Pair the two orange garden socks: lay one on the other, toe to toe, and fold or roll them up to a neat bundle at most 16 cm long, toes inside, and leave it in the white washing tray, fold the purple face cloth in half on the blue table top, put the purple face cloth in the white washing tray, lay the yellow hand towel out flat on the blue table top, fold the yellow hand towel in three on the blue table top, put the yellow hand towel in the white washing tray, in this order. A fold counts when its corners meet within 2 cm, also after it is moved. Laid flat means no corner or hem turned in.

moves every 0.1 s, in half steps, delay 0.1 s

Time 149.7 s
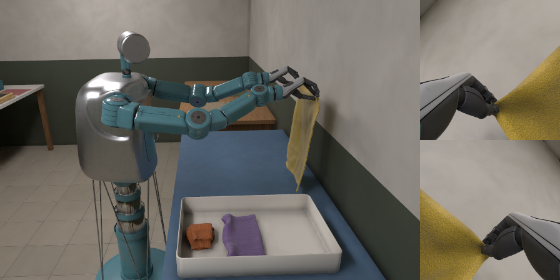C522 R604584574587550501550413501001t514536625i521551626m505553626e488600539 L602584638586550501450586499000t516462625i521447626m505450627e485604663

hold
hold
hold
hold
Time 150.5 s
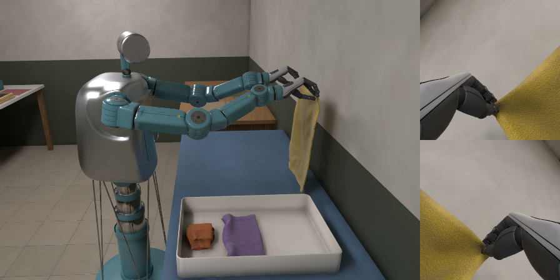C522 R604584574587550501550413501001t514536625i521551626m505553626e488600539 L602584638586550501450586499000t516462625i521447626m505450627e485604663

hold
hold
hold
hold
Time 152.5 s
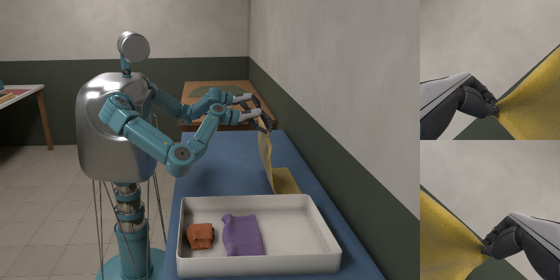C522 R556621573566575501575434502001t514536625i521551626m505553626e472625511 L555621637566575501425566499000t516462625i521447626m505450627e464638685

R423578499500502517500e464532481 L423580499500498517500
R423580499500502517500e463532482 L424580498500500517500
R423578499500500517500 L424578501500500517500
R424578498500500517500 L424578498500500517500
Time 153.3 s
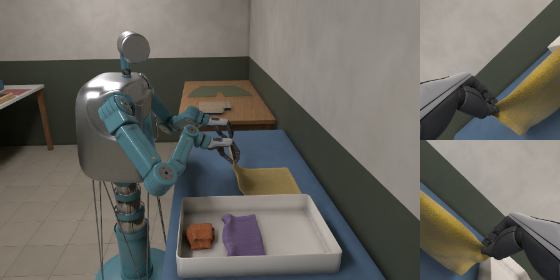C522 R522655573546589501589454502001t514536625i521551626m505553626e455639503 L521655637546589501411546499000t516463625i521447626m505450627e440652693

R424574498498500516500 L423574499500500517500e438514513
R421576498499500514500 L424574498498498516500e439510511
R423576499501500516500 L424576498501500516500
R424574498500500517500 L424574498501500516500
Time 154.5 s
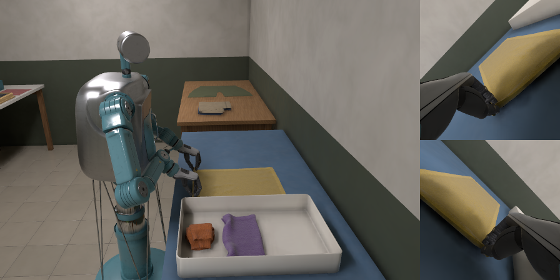C522 R479693572517599500599483502001t514536625i521551626m505552626e432648499 L478693636517599500401517498000t516463625i521448626m505450626e408655699

hold
hold
hold
R498500499t503519493m500493497 L497500500t501481493i499513495m500508496
R494500498t502511496i500496498m500500498 L496500499t500490496i500504498m499500498
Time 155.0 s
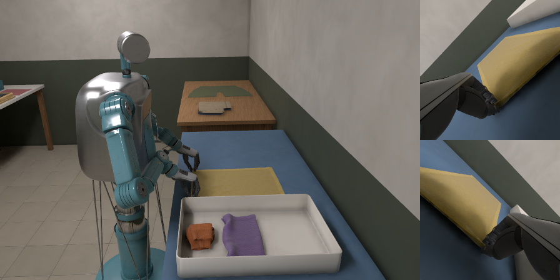C522 R478694572516599500599484502001t514536625i521551626m505552626e432648499 L477694636516599500401516498000t516463625i521448626m505450626e408655699

R493502500t501496499i501511501m499512500 L493500500t500505499i501490500m500488499
R493502500t501487500i500519501m500515500 L493500500t500514499i500482500m500482500
R493500500t501484500i500520500m500516500 L493500500t500517500i500480500m501479500
R493498500t500489500i500513499 L494500501t499512500i500488499m500488500
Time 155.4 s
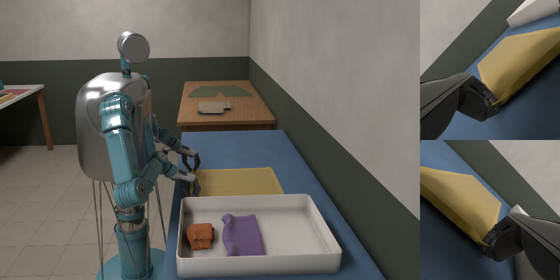C522 R477694572516599500599484502021t515529625i521564627m504565626e431648498 L475694636516599500401516498020t516471624i521435626m504437626e407655699

R494500501i500505499 L494500501t500504500i500496500
R493500500t500499500 L493500500
R483496500 L481496498i500501500
R476488499 L476490499
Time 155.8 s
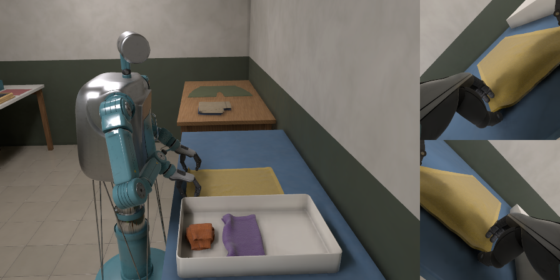C522 R475694572516599500599484502036t515521624i521572626m504572625e430649498 L474694636516599500401516498036t515478624i521427626m504428625e406654700

R484470501500500507500 L484470501501500506500
R500456500499500514500 L500456500500500513500e525504494
R512466501500500517500t500501500 L513466500500500517500e538508489
R514488501500500517500 L516488499500500517500
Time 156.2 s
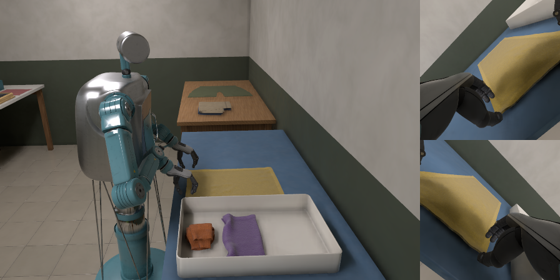C522 R472688572511599500599489502036t515521625i521572626m504572625e430648498 L471688636511599500401511498035t515478624i521429626m504428625e406654699

R510498500 L510498500500500513500
R504500501499500504500
hold
R500500500
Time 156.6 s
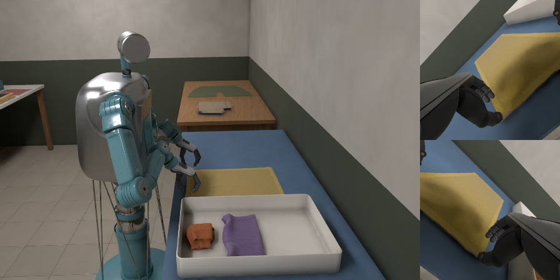C522 R474687572503600500600497502035t515522625i521572626m504572625e434648499 L473686636502600500400502498035t515478624i521428626m504428625e411656697

R500502500 L500502500
R501512498 L500512500
R500524500 L499524502500498500500
R502530501500498500500 L498530503
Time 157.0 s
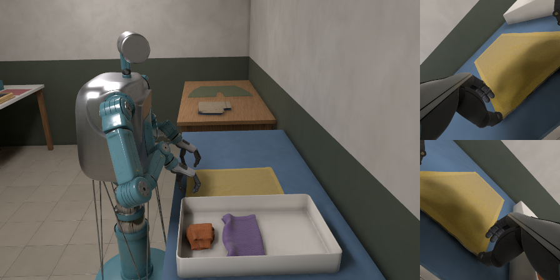C522 R474688572502600500600498502035t515522625i521572626m504572625e433648499 L473688636503600500400503498035t515478624i521428626m504428625e411656698

R502530501 L497530500
R503530500e498498496 L499530502
R501528498e500498497 L499528502498498499500
R500516500 L499518502
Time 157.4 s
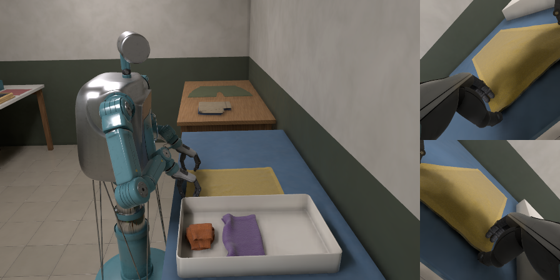C522 R474695572502600500600498503035t515522625i521572626m504572625e432648499 L472695636503600500400503497035t515478624i521428626m504428625e409655698

R500506500
R500506500500498500500 L499506502502500501500
hold
Li500499500
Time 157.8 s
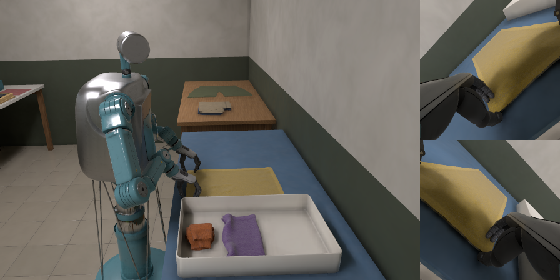C522 R475695572504600500600496503035t515522625i521572625m504571625e432648499 L472695636504600500400504497035t515478624i521429625m504428625e408655698

Rt500504500i500497500m500499501 Lt500497500i500503500m500503500
Rt500506500i500495500m500496501 L502504501t500495500i500505500m500505500
R504504501 L504504501
R506506499t500506500i500495500m500495500 L506506499t500495500i500505500m500505500
R506506499t500505500i500495500m500495500 L504506501t500496500i500505500m500505500
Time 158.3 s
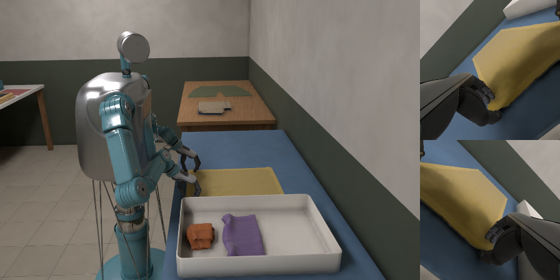C522 R475695572504600500600496503027t515526625i521568625m504568625e432648499 L473695636504600500400504497027t516474624i521432625m504432625e408655698

R504506501t500505500i500495500m500496500 L504504501t500495500i500505500m500504500
R506506499t500506499i500495500m500496500 L504506501t499495500i500505500m500505500
R506506499t500506499i500495500m500496500 L504506501t499495500i500506500m500505500
R506506499t500505500i500495500m500496501 L504506501t500494500i500506500
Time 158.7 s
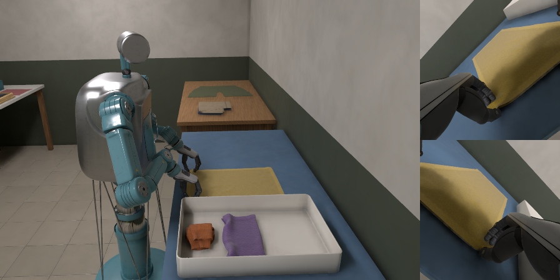C522 R477695572504600500600496504016t515531625i521562625m504563625e433648499 L474695636504600500400504497018t516470625i521437626m504437625e409656698

R504506501t500504500i500495500m500496501 L506506499t500494500i500506500m500505500
R503506500t500504500i500495500m500496501 L504506501t500494499i500506499m500505500
R501506498t500506500i500495500m500496501 L504506501t500493499i500507499m500505500
Rt500507499i500494500m500495500 L502506501t500493499m500505500
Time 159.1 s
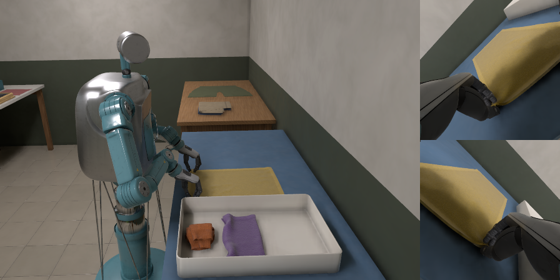C522 R478695572504600500600496503007t516535625i521557626m504557625e434648499 L476695636504600500400504497007t515465625i521443626m504443625e410656697

Rt499503499i500493499m500495500 Lt500495500i500505500m500505500
Ri500492498m500500499 Lt500498499i500500499m500505500
Rt500510498i500494498m500498499 Lt500496498i500501499m500501499
R497504500t501517495i499492496m500497498 L497504500t501487496i500506498m500503498
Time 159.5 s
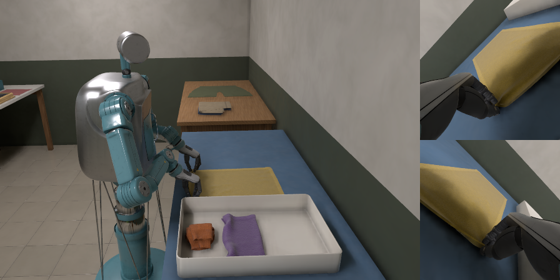C522 R479695572504600500600496504005t516534626i521553626m504554626e434648499 L476695636504600500400504497004t515465626i521447626m504447626e410656697

R502490501t501522493i499488495m500495498 L503490500t501481495i499510497m500504498
R509474502t501521493m500494498 L510474500t502478493i499513495m501506497
R513462502t501520493 L514462498
R513460502 L514460498e525500496
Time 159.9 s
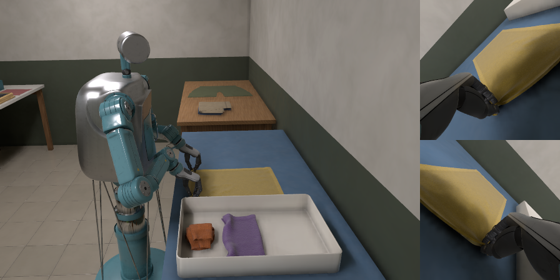C522 R480692572503600500600497504000t516538625i522553626m504554625e436648500 L477692636503600500400503497000t516463625i522446626m504448625e413656696

R509476502 L508474499i498513495
hold
Ri498488495
hold
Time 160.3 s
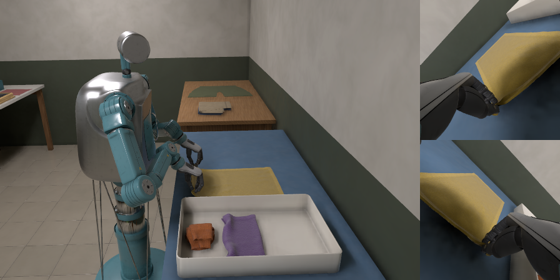C522 R481687572503600500600497504000t516539625i522552626m504552625e437647500 L479687636503600500400503497000t515463625i521446626m505448624e415656696

hold
R513480502 L513480500
R528458503 L527460500
R546446505e546486512 L547446501
R564444505e556482515 L564444501
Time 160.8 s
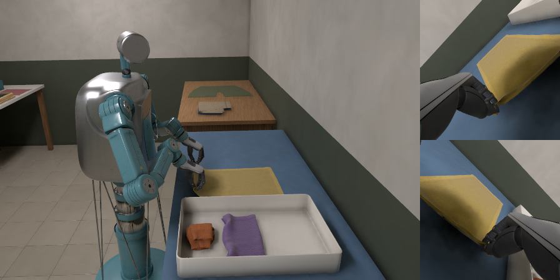C522 R484683573503600500600497503000t515539625i522552626m504552625e440647501 L482683636503600500400503497000t515463625i521446626m505448624e418657695

R579452505e557480518 L579450502
R588466503500500503500 L589464505500500503500
R593484503499500504500 L594486505499500504500
R593502503499500504500 L594504505499500504500
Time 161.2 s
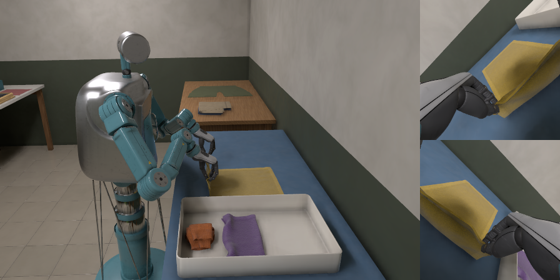C522 R500673574502600500600498503000t515539625i522552626m504552625e452643505 L498673636502600500400502497000t515463625i521446626m505448624e433656690

R588522503500500507500 L586522505500500507500
R579538502501500508500 L578536506500500510500
R569548502500500510500 L568548506500500510500e535486486
R559552502500500510500 L558552506498500509500
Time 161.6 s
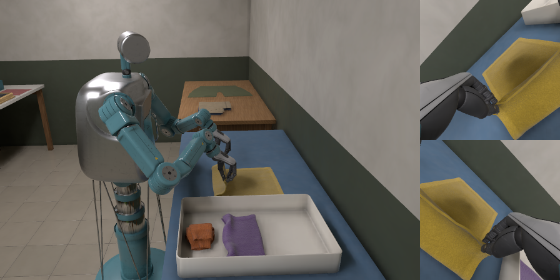C522 R518677574496600500600504503000t516539625i522552626m504552625e459641511 L516677637496600500400496497000t515463625i521446626m505449624e445653685

R547552501501500508500 L549552505500500507500
R538550499500500507500 L540550503500500507500
R528546499498500506500 L529548502500500507500
R520540500499500504500 L520540503
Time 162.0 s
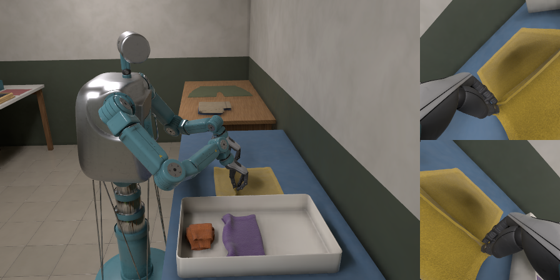C522 R529687574488599500599512503000t516539625i522552626m504552625e463640517 L527687638489599500401489497000t515463625i521446626m505449624e451650681

R510524500 L509524502500500503500
R503508500
L500502500
hold
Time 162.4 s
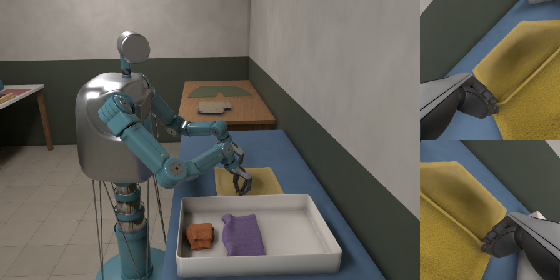C522 R532693574486599499599514503000t516539625i522552626m504552625e464641520 L529693638486599499401486497000t515463625i521446626m505449624e452650679

hold
R503502500 L503500500
R506502499t501510496i499495498m500502499 L506500502t501488496i500506498m499498500
R507502500t500494499i500510500m500512500e507492500 L507500500t500504498i500492499m499487501
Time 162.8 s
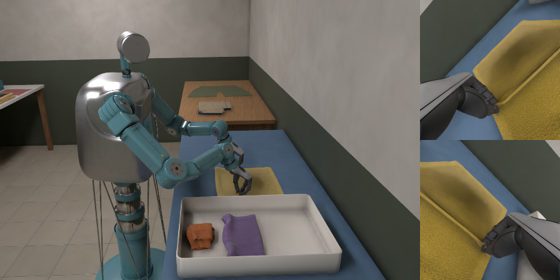C522 R532693574487599499599513503000t515539625i522552626m504552625e464641520 L530693638486599499401486497000t515463625i521446626m505449624e452650679

R507502500t500484499i499515499m500517500 L507502500t500514499i500481500m500486500
R507502500t500482500i499519500m501516501 L507500500t500516499i500482499m500485500
R507500500i500513500 L506500499t500514500m500490501
R507498500t500495500i500506500m500504500 L506500499t500505500i500497500
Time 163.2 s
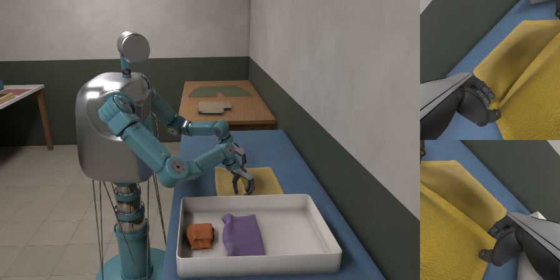C522 R533693574486599499599514503031t515524624i521569626m504570625e465640520 L531693638486599499401486497030t515476624i521429625m504432625e453649678

R507498500i500501500 L507498500
R516490502 L517490500m500499500
R530478503 L532480501
R553470503501500496500 L553470503501500496500
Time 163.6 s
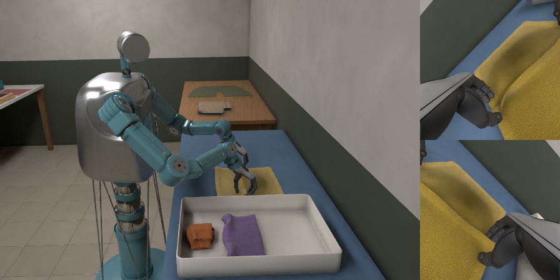C522 R536691575487599499599513503036t515522624i521572626m504572625e466639521 L534691638486599499401486497035t515479624i521428626m504429626e455648678

R574470501500500493500 L574468505500500490500
R592478504500500490500 L592478507500500487500
R599490505500500487500 L598490506500500487500
R588496503500500487500 L587496508501500488500
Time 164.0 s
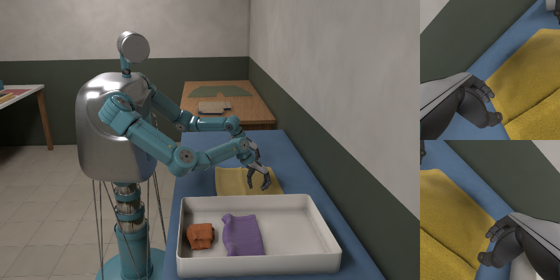C522 R553686575492600500600508503036t515522624i521572626m504572625e473633529 L551686640492600500400492497035t515479624i521428626m504428625e464641673

R567498501500500490500 L568498506502500491500
R537498500 L538498503
R513500500 L513500500500500497500
hold
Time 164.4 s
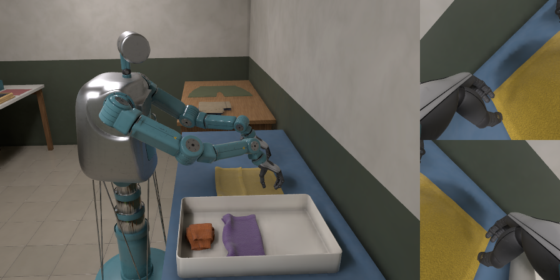C522 R565686575497600500600503503036t515522624i521572626m504572625e479627540 L563686640497600500400497497035t515478624i521428626m504428625e472633666

hold
B501500500
B510500500
B523500500
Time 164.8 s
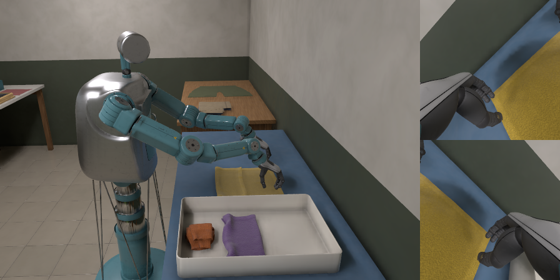C522 R565686575497600500600503503036t515522624i521572626m504572625e479627540 L563686640497600500400497497035t515478624i521428626m504428625e472633666

R504504501500500500500 L504504501 B533500500
B531500500
B518500500
hold
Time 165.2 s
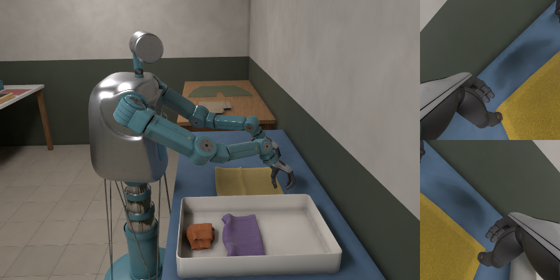C522 R579687576497600500600503503036t515522624i521572626m504572625e491627540 L577687641497600500400497497035t515478624i521428626m504428625e484633666

hold
hold
hold
hold
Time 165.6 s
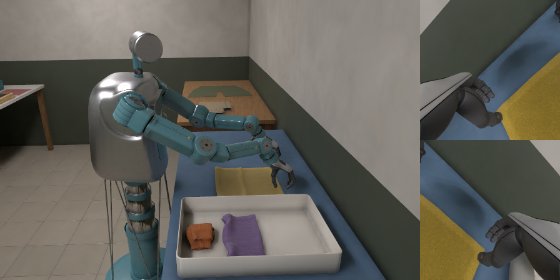C522 R578686576497600500600503503036t515522624i521572626m504572625e492627540 L576686641497600500400497497035t515478624i521428626m504428625e485633666

hold
hold
hold
R500514500 L500514500
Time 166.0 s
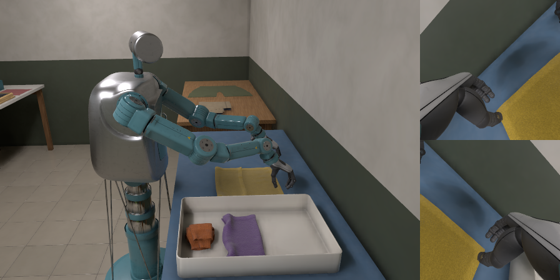C522 R578686576497600500600503503036t515522624i521572626m504572625e492627540 L576686641497600500400497497035t515478624i521428626m504428625e485633666

R500526500 L497526500
R498532499 L497532500
R500532497500498500500 L497532500500498500500
R498532499 L497532500
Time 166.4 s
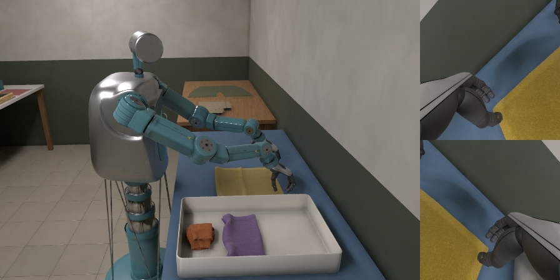C522 R578691575497600500600503504036t515522624i521572626m504572625e491628542 L576691641497600500400497497035t515478624i521428626m504428625e485633665

R500530500 L498528499
R500518500 L500518500
L500506500
hold
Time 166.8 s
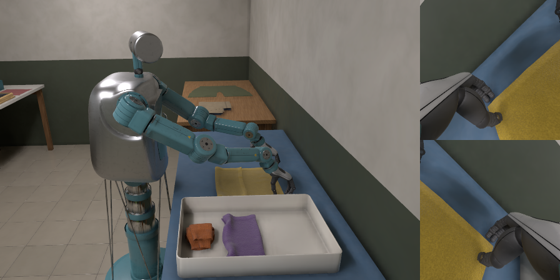C522 R578695575497600500600503504036t515522624i521572626m504572625e491628545 L575695641497600500400497496036t515479624i521428626m504428625e485633663

hold
R497506500t500502500i500496500m500497500 L497504500t501498501i500504500m500503500
R496506499t500504500i500494500m500495500 L494504501t501496501i500506500m500505500
R491506498t500504500i500494499m500495500 L492506501t501495500i500506500m500505500
R491506498t500504500i500493499m500495500 L492506501t501494500i500507500m500505500
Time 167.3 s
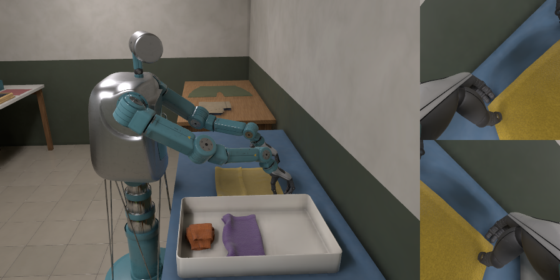C522 R578695576498600500600502504032t515523624i521569626m504570625e491628544 L575695641497600500400497496031t515477625i521431626m504431626e484634664

R492504497t500503500i500495500m500495500 L493506500t500494500i500507500m500505500
R494504498t500502500m500495500 L493506500i500507500m500506500
R493506500t500502501i500496500m500495500 L492506501t501495500i500507500m500506500
R491506498t500502501i500495500m500495500 L493506502t501494500i500507500m500506500
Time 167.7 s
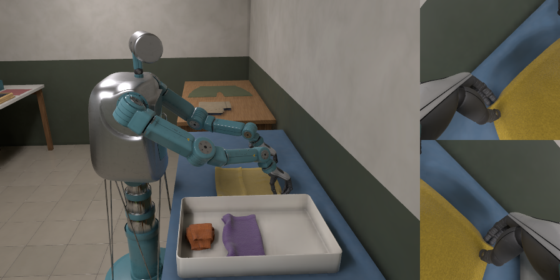C522 R576695575498600500600502504020t515528624i521563625m504563625e490630542 L573695640497600500400497496017t514471625i521440626m504438626e483636665

R491504498t500503501i500495500m500495500 L493506502t501494500i500507500m500506500
R492506497t501503501i500495500m500495500 L492506501t501494500i500508499m500506500
Rt500503501i500494500m500495500 Lt501494500i500508498m500506500
R497506498t500504500i500494500m500495500 Lt501493500m500506500
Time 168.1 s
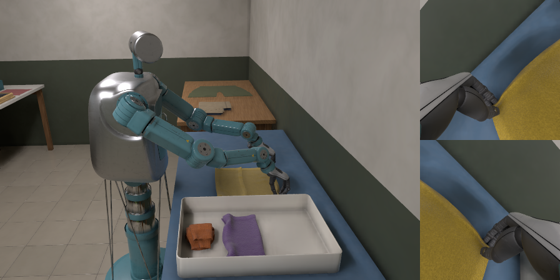C522 R575695575498600500600502504008t515534624i521557626m504557625e489631540 L572695640497600500400497496004t514465625i522447627m504445626e482637666

Rt500505500i500493500m500494500 Lt500498499i499504499m500506499
Rt500506499i500492498m500494499 Lt501492498i499507498m500503499
Rt500503499i500494498m500493499 Lt501485495i498511496m501505497
R496504499t500508498i500494498m500497499 L496504502t502479493i498514494m501506496
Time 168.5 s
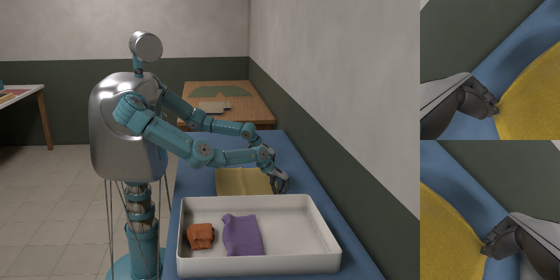C522 R575695575498600500600502504002t515535625i521552626m504552626e489631540 L572695640497600500400497496001t514465625i522449626m504450626e482637666

R491490498t501515496i499491497m501496498 L492490501t502479493i498515494
R486474499t502521493i498488495m501494496 L488474499
R484462501t502522493i498487495 L487462498m500506497
R486460502t502521493 L487460498
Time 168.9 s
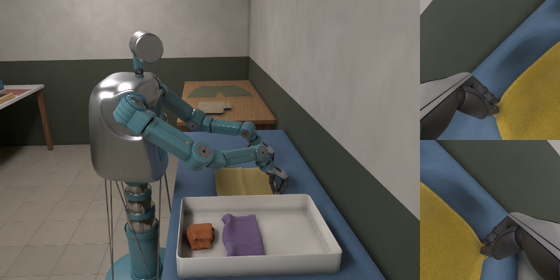C522 R573693575497600500600503504000t515535625i521550626m504550626e488632537 L570693640497600500400497496000t516464625i524450626m504450625e480639668

R493476500 L491476498
R497492500
R500500500
L500500500
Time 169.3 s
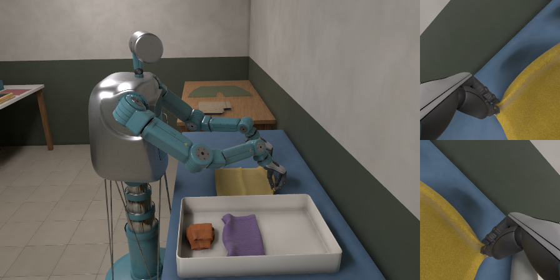C522 R571687576497600500600503504000t515536625i521551626m504550626e488632533 L568687640497600500400497496000t516464625i524450626m504451625e479639670

hold
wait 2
R489478502 L488480499
R474456501 L475458496
R457442500e489500454 L458442496
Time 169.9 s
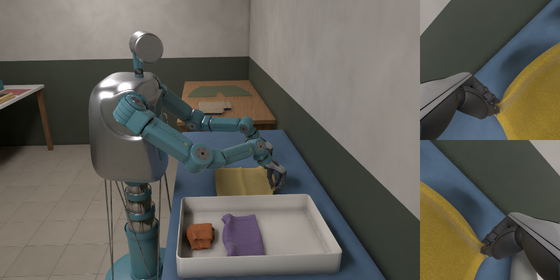C522 R570686576497600500600503504000t515536625i521551626m504550626e487632532 L568686640497600500400497496000t516464625i524450626m504451625e479640671

R441438498e487500450 L444438495
R427442497e481506448 L428444496500500500500
R417452497e475512451 L417452497
R407470497500502500500e468518453 L410468497500502500500
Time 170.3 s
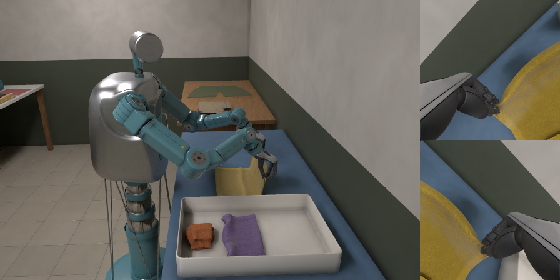C522 R559673576498600500600502504000t515536625i521551626m504550626e484633522 L556673639498600500400498496000t516464625i524450626m504451625e474644677

R402486497501502498500 L405486496500502497500e451526535
R402506497501502496500 L405506496501502496500
R406522495499502494500 L408520496501502496500
R416536495499500494500 L417536497499500494500
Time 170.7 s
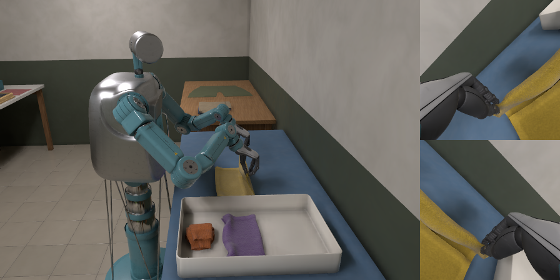C522 R539669575501600500600499503000t515536625i521551626m504550626e476638513 L537669638501600500400501497000t516464625i524450626m504451625e463650684

R426546495500500493500 L427546497499500492500
R435552496502500491500 L437552497502500491500
R442554497500500490500 L443554499502500491500
R452552497499500492500 L453552499500500493500
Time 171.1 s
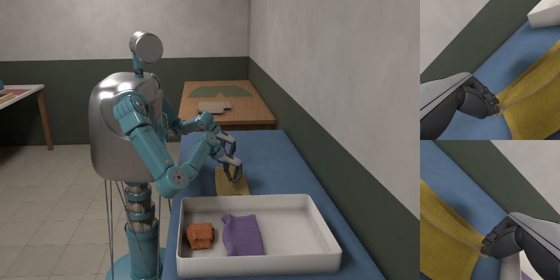C522 R522678574507600501600493503000t515536625i521551626m504550626e464644507 L521678638507600500400507497000t516464625i524450626m504451625e447656689

R461550498499500494500e464512488 L463548500500500493500
R470546500501500496500e472508491 L471546498499500494500
R478542499501500496500e476508495 L478540499499500494500
R488526499 L488524499
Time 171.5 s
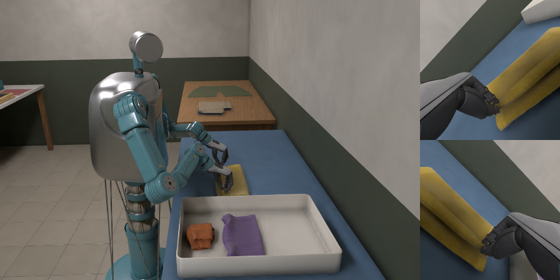C522 R514689574512599500599488503000t515536625i521551626m504550626e456647504 L512689638512599500401512497000t516464625i524450626m504451625e435657692

hold
hold
hold
R497500500t501517494i499490496m500497498 L497500500t501483494i496510496m500502498
Rt500503498i500504500m500509500 L494502501t500497498i498498500m500490501
